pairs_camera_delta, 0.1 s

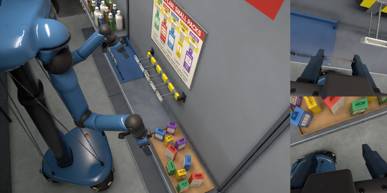R 6 240 1114, 24 58 78, 25 74 -62, 94. L -132 -287 1486, 47 46 75, 39 66 -64, 59. Base. Camera 1988, 4 -65 -76

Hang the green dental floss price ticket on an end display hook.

R: position x=+0 y=+0 z=+0 | L: position x=+19 y=-6 z=-42 rotation rx=-0.7 ry=+0.4 rz=-0.4 grip=-9 | base forward=+0 left=+0 turn_left=+0.0
